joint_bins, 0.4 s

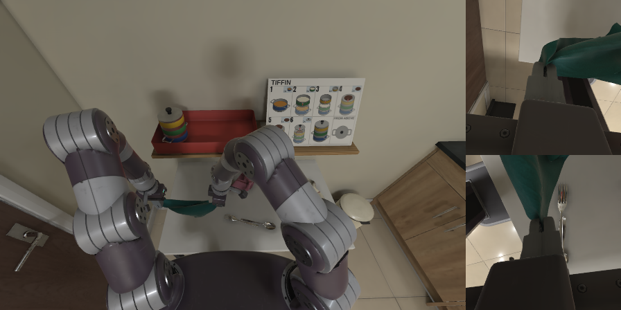R joints -37 28 23 102 11 23 -57, 363 58 261, 1 10 -99, 99 -10 0, 3. L joints 22 36 -1 128 -1 17 -21, 360 313 261, -1 0 -100, 0 -100 0, 2. Torso joints 825. Base. Head 0 48. Camera 21 2 949, 67 0 -74, 0 -100 0

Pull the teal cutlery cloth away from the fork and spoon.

125 132 128 124 128 128 131 0 123 112 124 135 131 139 131 0 128 128 128 128 128 128
